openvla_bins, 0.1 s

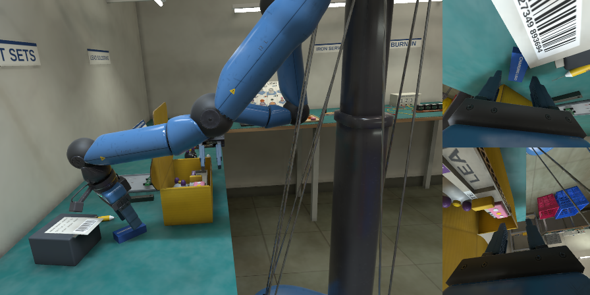R -31 53 933, 7 87 -49, 100 -7 2, 40. L -250 194 822, 33 81 49, -67 -17 73, 60. Base. Camera 449, -6 -96 -28

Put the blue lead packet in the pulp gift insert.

128 128 128 128 128 128 108 129 134 130 128 128 128 153 128 128 128
